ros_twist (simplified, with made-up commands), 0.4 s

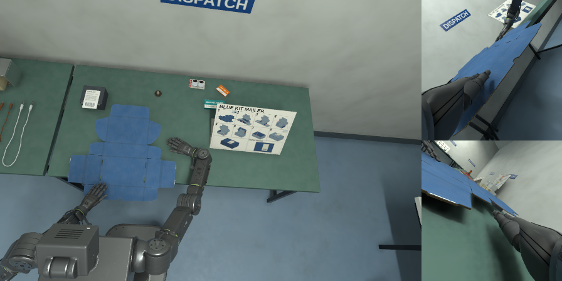R 609 -239 782, 19 36 -91, 42 81 41, 25, tips 46 87 63, 23 120 81, 3 128 86, -15 121 82, -33 102 74. L 312 151 757, 30 -13 -95, -86 39 -33, 25, tips 47 -88 62, 23 -121 81, 4 -130 84, -15 -122 81, -33 -102 73. Base. Camera 122 -276 2227, 36 -10 -93, 4 -99 12

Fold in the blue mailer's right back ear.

right_twist: {linear: {x: 0.017, y: 0.135, z: -0.004}, angular: {x: 0.00, y: 0.00, z: 0.00}}
right_gripper: {position: 0.025}
right_thumb: {thumb_x: 0.000, thumb_y: 0.000, thumb_z: 0.000}
right_index: {index_x: 0.000, index_y: 0.000, index_z: 0.000}
right_middle: {middle_x: 0.000, middle_y: 0.000, middle_z: 0.000}
right_ring: {ring_x: 0.000, ring_y: 0.000, ring_z: 0.000}
right_little: {little_x: 0.000, little_y: 0.000, little_z: 0.000}
left_twist: {linear: {x: 0.000, y: 0.000, z: 0.000}, angular: {x: 0.00, y: 0.00, z: 0.00}}
left_gripper: {position: 0.022}
left_thumb: {thumb_x: 0.000, thumb_y: 0.000, thumb_z: 0.000}
left_index: {index_x: 0.000, index_y: 0.000, index_z: 0.000}
left_middle: {middle_x: 0.000, middle_y: 0.004, middle_z: 0.002}
left_ring: {ring_x: 0.000, ring_y: 0.000, ring_z: 0.000}
left_little: {little_x: 0.001, little_y: -0.003, little_z: -0.002}
cmd_vel: {linear: {x: 0.000, y: 0.000}, angular: {z: 0.000}}
